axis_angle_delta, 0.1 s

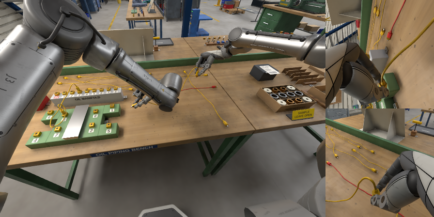R 733 -304 168, -17 49 -86, 94 34 0, 2, tips 16 38 135, 17 62 136, 7 49 68, -11 47 60. L 612 47 93, -14 72 -68, -98 -19 1, 3, tips 16 -36 135, 17 -61 137, 7 -49 67, -11 -47 60. Base. Head -9 46. Camera 136 -16 539, 68 -10 -72, -15 -99 0

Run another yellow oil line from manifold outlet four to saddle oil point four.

right position: 0.6 1.5 1.3; rotation: 0.03 0.02 -1.00 3.8; gripper: 0.0; thumb: 0.1 1.9 -0.7; index: 0.3 -1.9 -0.8; middle: 0.0 0.0 0.0; ring: 0.1 0.0 0.0
left position: 0.0 0.3 3.6; rotation: -0.99 -0.13 0.01 9.1; gripper: 0.0; thumb: 0.5 -3.5 -1.6; index: 0.7 3.5 -1.8; middle: 0.0 0.0 0.1; ring: 0.0 0.1 0.0
base: 0.0 0.0 0.0
